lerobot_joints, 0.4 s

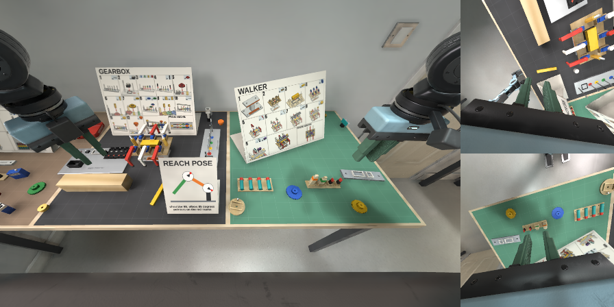R joints 114 66 -69 117 97 -106 54, 432 -330 1020, 0 1 -100, 3 100 1, 24. L joints 118 66 -73 117 99 -105 -75, 431 326 1026, 0 -1 -100, 80 -60 1, 24. Torso joints 403. Base. Head 0 49. Camera 192 -1 1305, 66 0 -76, 0 -100 0
{"right_j1.pos": 113.9, "right_j2.pos": 65.6, "right_j3.pos": -69.1, "right_j4.pos": 116.7, "right_j5.pos": 97.3, "right_j6.pos": -106.3, "right_j7.pos": 53.7, "right_grip.pos": 22, "left_j1.pos": 117.8, "left_j2.pos": 65.8, "left_j3.pos": -72.8, "left_j4.pos": 116.8, "left_j5.pos": 98.7, "left_j6.pos": -105.3, "left_j7.pos": -74.8, "left_grip.pos": 22, "t1.pos": 403.0, "forward.pos": 0.0, "left.pos": 0.0, "turn_left.pos": 0.0, "pan.pos": -0.1, "tilt.pos": 49.1}

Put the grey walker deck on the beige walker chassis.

{"right_j1.pos": 113.9, "right_j2.pos": 65.4, "right_j3.pos": -69.1, "right_j4.pos": 116.7, "right_j5.pos": 97.3, "right_j6.pos": -106.4, "right_j7.pos": 53.8, "right_grip.pos": 22, "left_j1.pos": 117.8, "left_j2.pos": 65.9, "left_j3.pos": -72.8, "left_j4.pos": 116.8, "left_j5.pos": 98.7, "left_j6.pos": -105.2, "left_j7.pos": -75.0, "left_grip.pos": 22, "t1.pos": 403.1, "forward.pos": 0.2, "left.pos": -8.3, "turn_left.pos": 0.0, "pan.pos": -0.1, "tilt.pos": 49.1}
